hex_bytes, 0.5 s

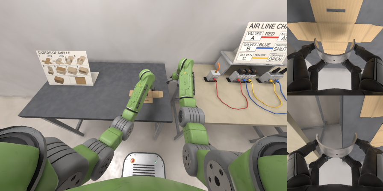R 263 597 579, 5 92 39, -99 0 12, 91, tips 18 -49 147, 18 57 147, -18 7 140, -18 -8 140. L 21 621 526, 1 89 45, -100 0 3, 91, tips 18 52 146, 18 -56 146, -18 -7 139, -18 8 141. Base. Head 2 54. Camera 700, 0 81 58, 100 0 0

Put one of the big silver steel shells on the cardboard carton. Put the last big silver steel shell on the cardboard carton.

8028017FB8008008006698008008008008008008008008008008008009018088C1800800800649800800800800800800800800800800800800800800800800800
